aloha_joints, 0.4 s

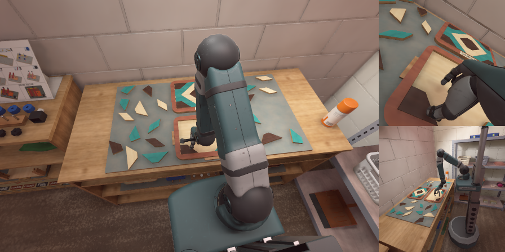R joints -4 48 140 -39 23, 423 54 82, -8 23 -97, 96 -24 -13, 35, tips 15 14 125, 15 86 125, 6 44 74. Torso joints 814. Base. Head -13 57. Camera 8 158 906, 53 -12 -84, -22 -98 0
[-0.073, 0.832, 2.442, -0.678, 0.404, 0.37, 0.015, 0.014, 0.125, 0.015, 0.086, 0.125, 0.006, 0.044, 0.074, 0.814, 0.000, 0.000, 0.000, -0.220, 1.001]

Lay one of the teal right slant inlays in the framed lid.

[0.144, 0.827, 2.435, -0.723, 0.494, 0.30, 0.015, 0.019, 0.124, 0.015, 0.077, 0.125, 0.006, 0.044, 0.075, 0.814, 0.000, 0.000, 0.000, -0.219, 1.000]
